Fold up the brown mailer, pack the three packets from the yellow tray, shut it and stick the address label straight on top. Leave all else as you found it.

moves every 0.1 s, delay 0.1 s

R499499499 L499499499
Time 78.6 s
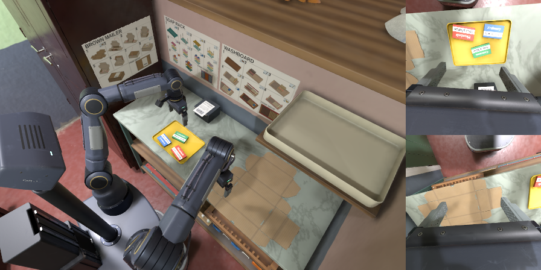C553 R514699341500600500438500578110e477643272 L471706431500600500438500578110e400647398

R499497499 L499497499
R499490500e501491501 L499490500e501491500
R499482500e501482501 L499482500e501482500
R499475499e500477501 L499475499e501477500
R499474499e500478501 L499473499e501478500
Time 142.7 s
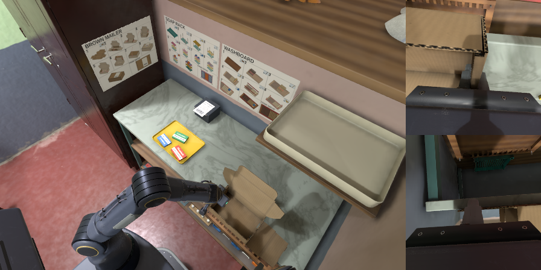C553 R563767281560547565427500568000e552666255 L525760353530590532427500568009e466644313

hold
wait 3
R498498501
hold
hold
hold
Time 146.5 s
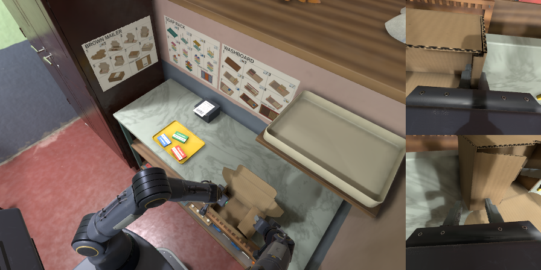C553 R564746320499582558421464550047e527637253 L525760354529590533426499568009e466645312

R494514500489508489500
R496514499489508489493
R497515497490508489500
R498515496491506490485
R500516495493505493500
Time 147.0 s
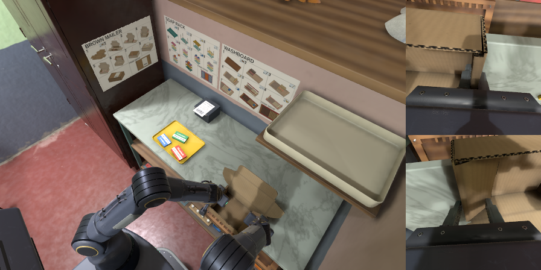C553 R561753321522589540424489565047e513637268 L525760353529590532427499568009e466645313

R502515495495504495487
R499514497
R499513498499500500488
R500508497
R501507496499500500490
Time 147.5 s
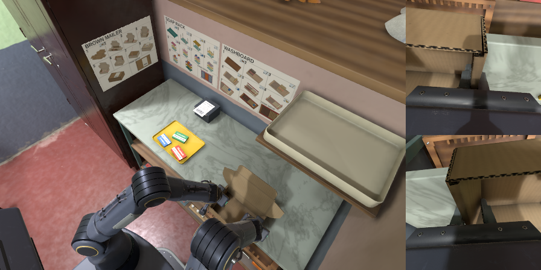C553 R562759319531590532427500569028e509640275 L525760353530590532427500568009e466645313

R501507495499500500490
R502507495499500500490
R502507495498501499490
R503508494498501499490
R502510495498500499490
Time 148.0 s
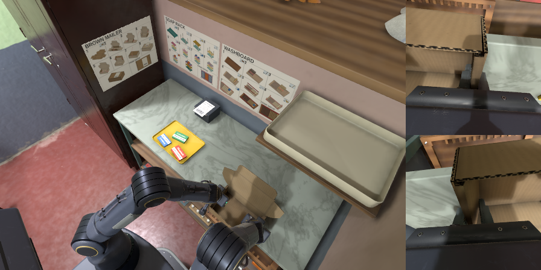C553 R563759319530589534427498569020e512640273 L525760353530590532427500568009e466645313

R501511495498500499491
R500509497498500499492
R499506497498500500494
R498504498499501500495
R498504498499501500495
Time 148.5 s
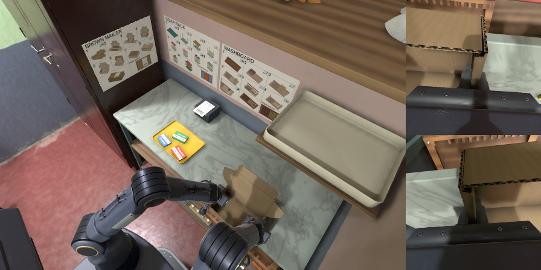C553 R564760318531589533427500568009e513641274 L525760354529590532427499568009e466645313

R498504498499501500495
R498505498500500500500
R499506498504500496500
R500506499508500491500e554507461
R501506499512501488500
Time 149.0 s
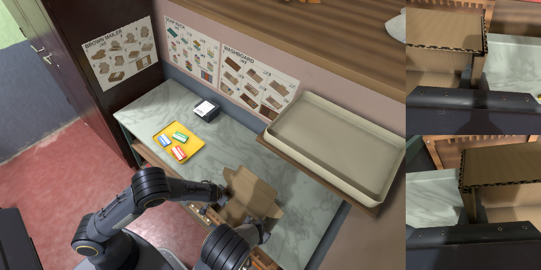C553 R564760318532588535427500568010e517641271 L525760354530590533427499568009e466645312

R501504500514501487500
R500505500511500490500
R499508500507500494510e530522487
R499511499504500496507
hold
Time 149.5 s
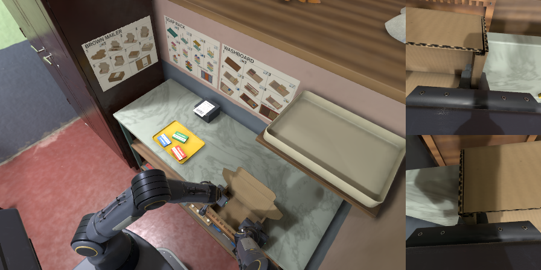C553 R565759319544577547428500569009e536645255 L525760354531589534427500569009e467644311

hold
hold
R499511498
hold
hold
R499512498
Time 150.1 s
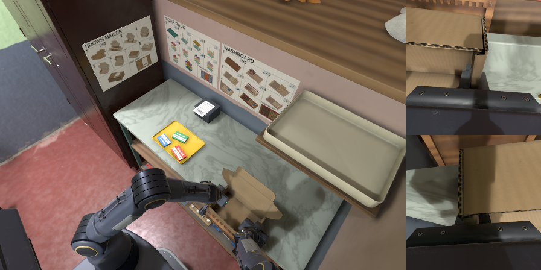C553 R565759319544576547428499569016e537646254 L525760353531589533427500569009e466645312

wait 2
R499511496497500500500
R498510495492500505500
R497508494490500507500
R497504495492500506500
R495505495494500506500
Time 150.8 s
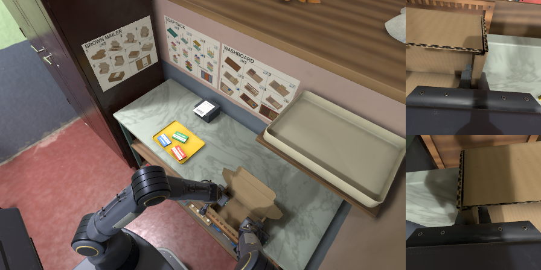C553 R564761318536585538427500569017e525641264 L525760353529590531427500569009e466644314

R494505495494500506500
R497499497495500505484e447505546
R497497499
hold
R499499499
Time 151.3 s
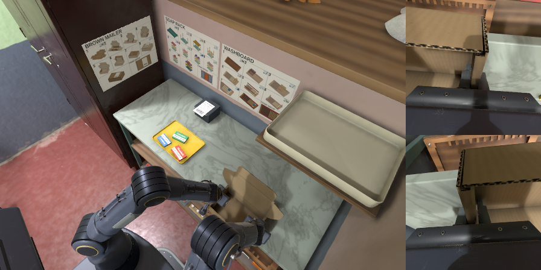C553 R564760318530590532427500569010e508642278 L525760353530590532427500568009e466644313

hold
hold
R492499506 L494499505
R485499513 L487498511
R477499520 L479498519
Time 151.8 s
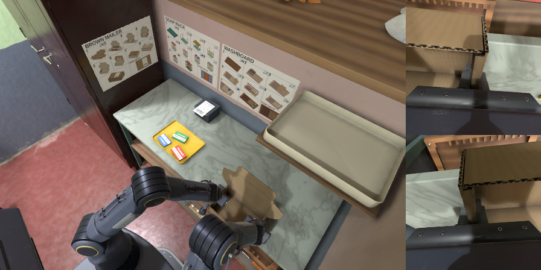C553 R563760318530590532427500569009e507642279 L525760354530590532427500569009e465644313

R473499524 L474498523
R471499526 L472499525
R471499526 L472499525
R476499520 L477500520
R482499515 L483499515
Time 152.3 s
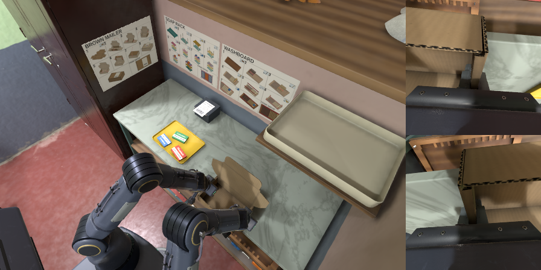C553 R550760330530590532428500569009e489646289 L512759366530590532427500569009e459641323

R490499508 L490499508
hold
hold
hold
hold
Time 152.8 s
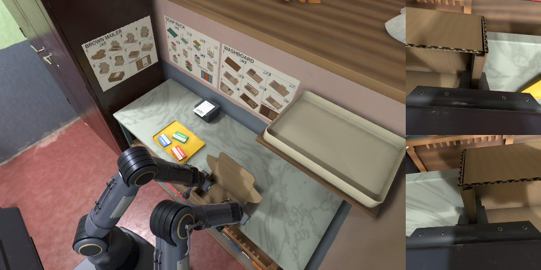C553 R545760335530590532428500569009e482648291 L507759371530590532427500569009e455640326

hold
R500500499
R500500499500500499500
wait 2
B501500500
B509500500
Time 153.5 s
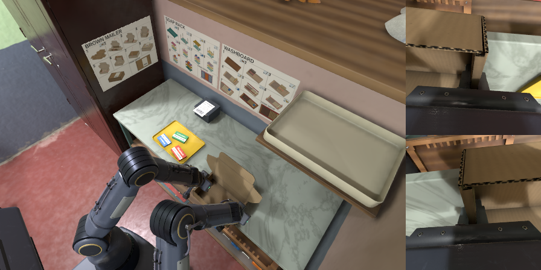C553 R545760334530590532428500569009e482648291 L507759371530590532427500569009e456641326

B523500500
B533500500
B533500500
B522500500
hold
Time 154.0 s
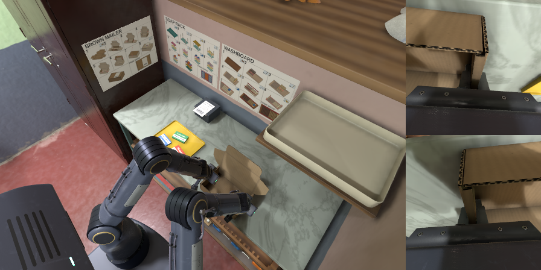C553 R555761345530590531428500569009e492648301 L517760381530590532427500569009e465641336

hold
hold
hold
hold
hold
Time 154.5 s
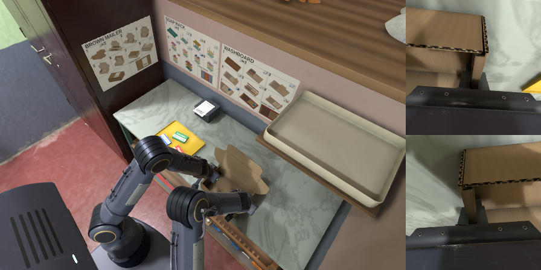C553 R555760345530590532428500569009e492648301 L517760381530590532427500569009e465641336

hold
R500500499500500500500 L499500499
R500502499500500500513 L500502499500500500513
hold
R499499499500500499500 L500498499
R499492500503500496500 L499491499
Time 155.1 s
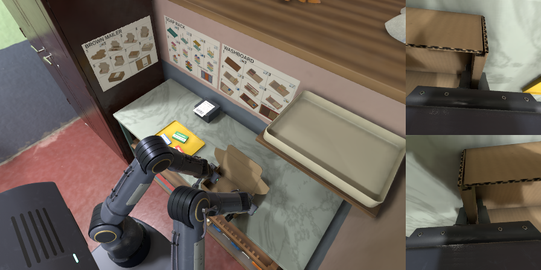C553 R555761344530590532428500569021e492648301 L517760381530590532427500569013e466641336

R499484500506501493500 L499484499501500499504
R499481498508501491500 L499477498
R499480496508501489500e564472456 L499473498502500499500
R502475497510502487500e553483461 L500469497502500498500
R499473500512502485512e531492475 L496465498502500498540
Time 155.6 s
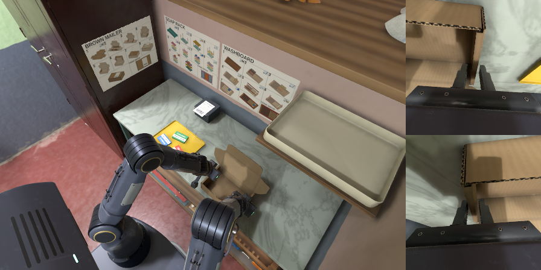C553 R555751344546578542429503571022e513637284 L517748380532588534427500569024e457634333

R498472500511502485500 L485467501501501499540
R498473499508501486500 L474473505499502501540
R498474498500496489500 L465484515498503502540
R499476496492491493500 L461494524498505503532
R500475495487488495500 L458499528497505503500
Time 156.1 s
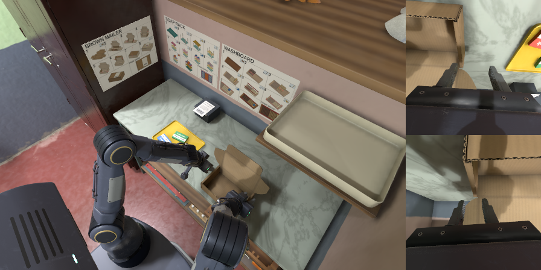C553 R554738343559563550429513569034e513633278 L505737384532589532430500571064e441628336

R500475495486488496500 L459500528497505503500
R499476495487488497500e477487482 L462500526497505503500
R499479495489488499500e480490484 L466500524498505503500
R499480496491487499500e499492479 L468500522498504503500
R500479496491486499500e522494468 L465499524498504503500
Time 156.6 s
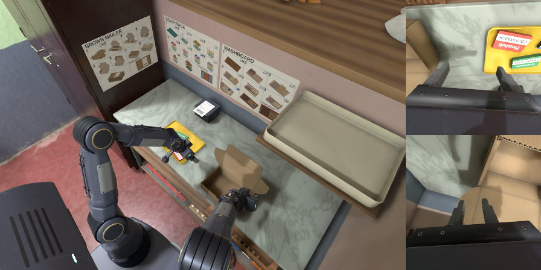C553 R554726341551572547416530545034e504625265 L483737400530592524437500578096e421631348

R501478494490484500500 L462499525497505503500
R503478494490483501500 L461500526497505503500
R503479495491482501500 L464500525498505503500
R504483497492481502500 L478500514499503502500
R505487498493480502500 L492499504
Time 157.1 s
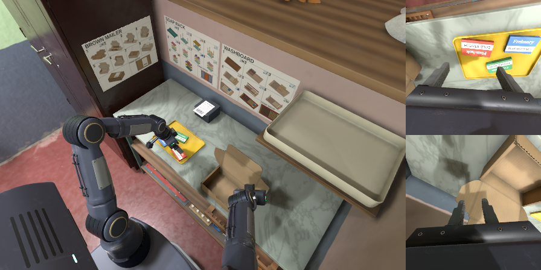C553 R555715339535581548406533512034e519625247 L466737412527595518444500583096e412634353

R504491498493480502500
R504493498493480502500 L500499499
R504495499493481501500
R504496499493481500500
R504496499493481500500
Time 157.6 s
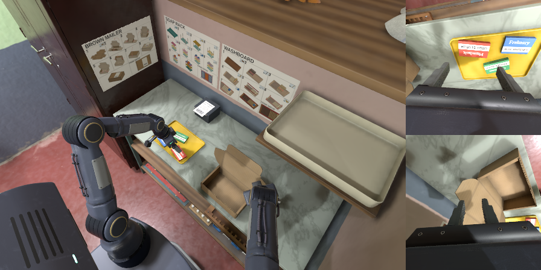C553 R558712339517587547407530478034e527628243 L466737412527595518444500583096e412634353

R505496499492481500500
R506497500491481499500
R506496500491481498500
R506496499491482498500
R506497498492484498500
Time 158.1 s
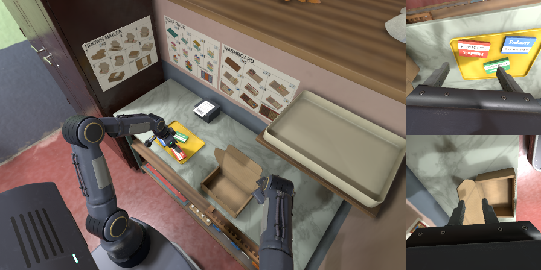C553 R561709339503594535423524441034e535632247 L466737412526595518444500583096e412634353

R504498499494488498500
R501499499497493498500
hold
hold
R500499499500500500500
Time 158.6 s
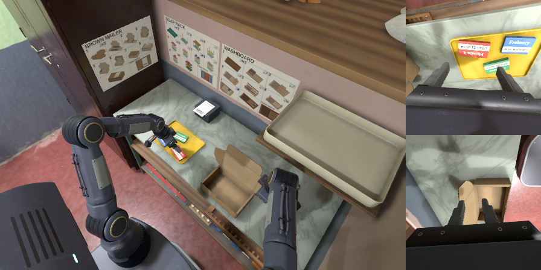C553 R562709339501596529431522431034e536634249 L466737412526595518444500583096e412634353

hold
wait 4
L500500499
hold
hold
L500502499500500500503
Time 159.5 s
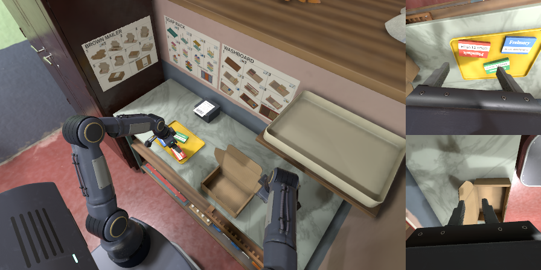C553 R562709339501596529431522431034e536634249 L466737412526595518444500583096e412634353

L502516500
L503532502
L504540503500499500500
L504537503
L503528502
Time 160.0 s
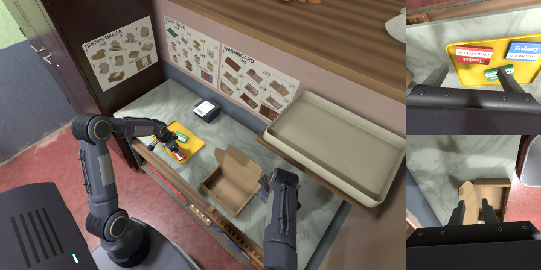C553 R562709339501596529431522431034e536634249 L468751414526595518443500582099e417640362

L501518501
L501514500
L501513500
L501508500
hold
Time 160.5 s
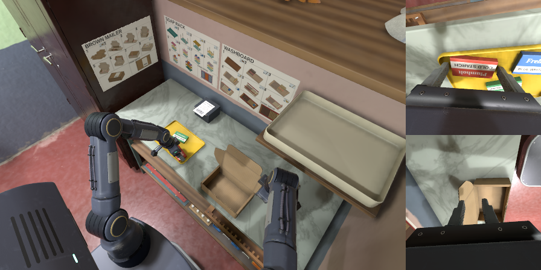C553 R562709339501596529431522431034e536634249 L468761415526595518443500582099e420645366

hold
L500499499500500500460
L500499499500500500460
L500499499500500500460
L500499499500500500460
L500499499500500500490
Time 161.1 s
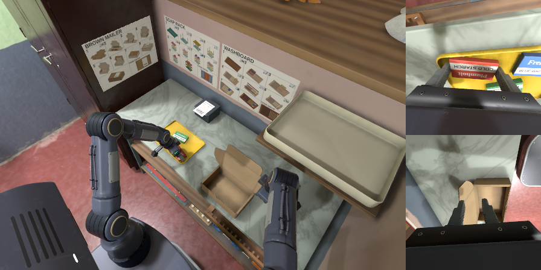C553 R562709339501596529431522431034e536634249 L469761415526595518443500582089e420645366

L499499499500500500490
L499499499500500500490
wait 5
L499487498
L499473497
L499460494501499500500
L501456490500498500500
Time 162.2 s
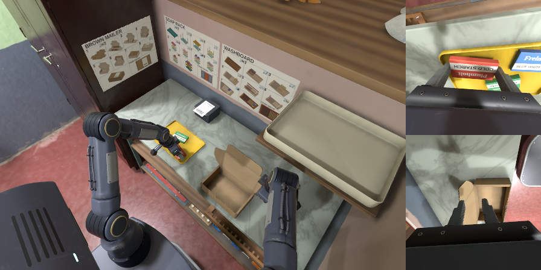C553 R562709339501596529431522431034e536634249 L468754414526595518443500582089e417639361

L513462481500497500500
L527475473500497500500
L537486468500497501500
L541493467500497500500
L541496467500497500500
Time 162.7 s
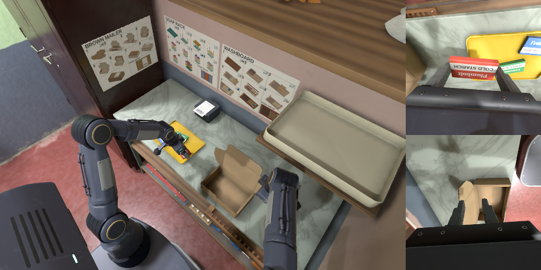C553 R562709339501596529431522431034e536634249 L480739402525595520439500579089e423632350

L541497467500497500500
L541496467500497500500
L541497467500496500500
L541496466500496499500
L540496467500497499500
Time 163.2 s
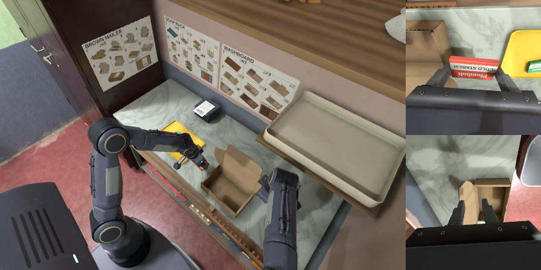C553 R562709339501596529431522431034e536634249 L502738384523595521433499575089e438631343

L541496467500497499500
L542497467500497500500
L541499468500497500500
L540501469500497500500
L535509476
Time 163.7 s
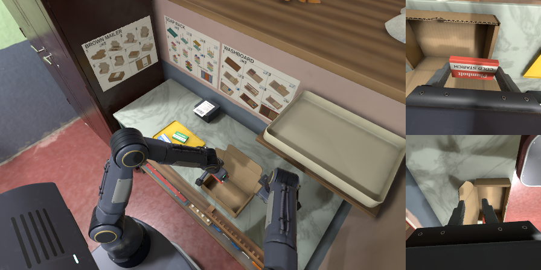C553 R562709339501596529431522431034e536634249 L524737367522595523429499571089e455633333

L530515483500499499500
L517512492500499499500
L506504496
hold
hold
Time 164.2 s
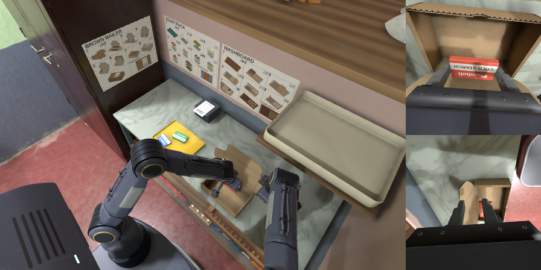C553 R562709339501596529431522431034e536634249 L535742361522595523428500569089e463637331

hold
hold
L498499501
hold
hold
L499499500
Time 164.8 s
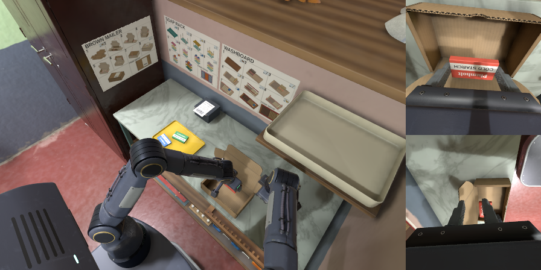C553 R562709339501596529431522431034e536634249 L535742361522595523428500569089e463637331

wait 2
L500512501
L501525502
L502532503500499500500
L502531503
L501524502
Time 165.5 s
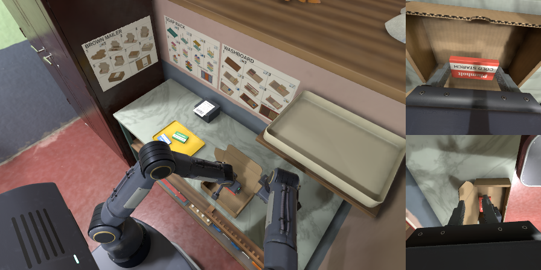C553 R562709339501596529431522431034e536634249 L536754362521595523427499569089e470643332

L500517501
L499513500
L499510500
L499505500
hold
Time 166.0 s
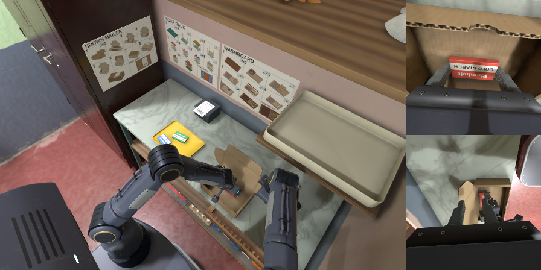C553 R562709339501596529431522431034e536634249 L536761363522595523427500568089e474646332

hold
hold
L499499499500500500515
hold
hold
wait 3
